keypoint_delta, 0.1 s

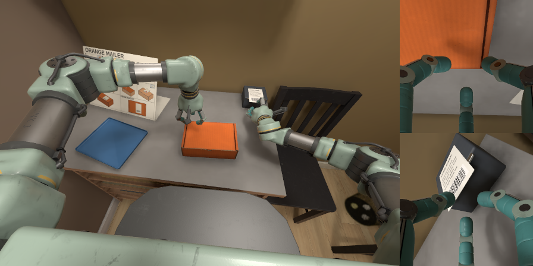R 289 538 582, 12 34 93, -5 94 -34, 32, tips 0 -24 146, 21 12 147, -21 12 146. L -33 476 446, 1 99 15, -90 7 -43, 43, tips 0 29 147, 25 -15 146, -26 -15 146. Base. Head 5 52. Camera 613, 0 79 61, 100 0 0

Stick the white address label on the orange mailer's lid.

R505503525498506498499493503t500504500i496498500m504498500 L500500500496501499504500503t500500500i500500500m500500500 B500500500 E501500
